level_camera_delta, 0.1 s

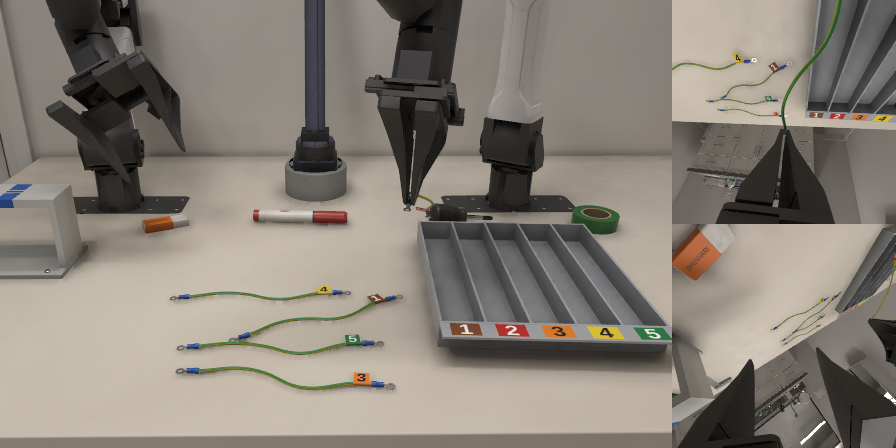R -226 221 708, 46 67 -59, 88 -45 19, 75. L 76 215 571, -16 86 -49, 96 1 -29, 5. Camera 344, 0 40 92, 100 0 0

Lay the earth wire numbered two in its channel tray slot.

L544502484500485500499
